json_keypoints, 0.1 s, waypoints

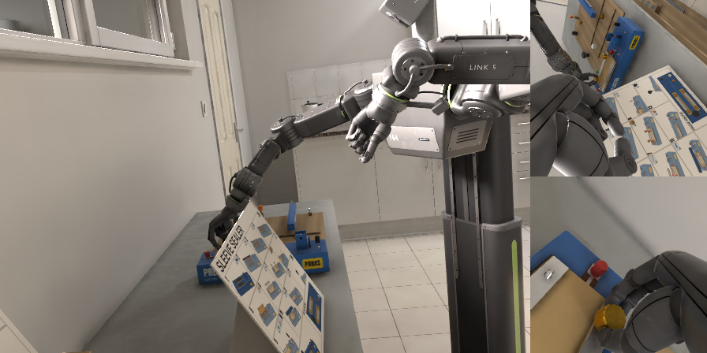R 571 -325 84, 0 1 -100, 89 -46 -1, 17, tips 12 24 104, 20 53 105, 5 53 104, -9 35 47, -18 35 43. L 471 268 368, 57 -2 -82, 34 92 21, 0, tips 15 -31 91, 16 -48 92, 6 -37 62, -8 -34 56, -18 -33 50. Base. Camera 1009 1032 535, -40 -90 -18, -90 42 -13
{"right": {"points": [570.9, -327.0, 204.2, 554.3, -317.0, 84.3, 587.1, -333.8, 84.0], "thumb": [12.0, 23.6, 104.3], "index": [19.7, 53.3, 105.4], "middle": [5.4, 52.8, 104.5], "ring": [-8.5, 34.9, 47.2], "little": [-18.3, 34.9, 43.1]}, "left": {"points": [402.0, 270.9, 466.3, 473.9, 277.4, 370.0, 467.2, 259.0, 365.8], "thumb": [14.8, -31.0, 90.7], "index": [16.0, -47.6, 92.0], "middle": [5.6, -36.8, 62.4], "ring": [-8.5, -34.0, 55.5], "little": [-18.3, -33.2, 50.2]}, "base": [0.0, 0.0, 0.000]}

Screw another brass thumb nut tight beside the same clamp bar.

{"right": {"points": [571.6, -323.7, 204.2, 561.6, -318.6, 84.2, 581.6, -328.6, 84.2], "thumb": [11.0, 23.6, 104.3], "index": [20.7, 53.3, 105.4], "middle": [5.4, 53.8, 104.5], "ring": [-8.8, 34.2, 47.6], "little": [-17.6, 34.0, 43.2]}, "left": {"points": [402.4, 270.6, 466.1, 474.3, 277.7, 369.7, 467.7, 259.3, 365.5], "thumb": [14.8, -31.1, 90.7], "index": [16.0, -47.7, 92.1], "middle": [5.5, -36.8, 62.5], "ring": [-8.5, -34.0, 55.6], "little": [-18.2, -33.2, 50.2]}, "base": [-0.1, 0.0, 0.000]}
